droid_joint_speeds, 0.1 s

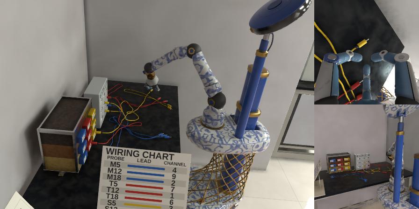R joints 58 37 28 95 122 -62 -2, 385 -422 47, -25 -47 -85, -97 6 25, 25, tips 0 -20 132, 18 10 133, -18 10 133. Torso joints 468. Base. Camera 710 1411 990, -17 -85 -50, -99 15 7

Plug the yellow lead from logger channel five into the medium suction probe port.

[-0.06, 0.36, -0.11, -0.43, -0.03, -0.08, 0.03, 0.82, 0.000, 0.000, 0.000, 0.000, 0.000, 0.000, 0.000, 0.000, 0.000, 0.000, 0.000, 0.000, 0.00]
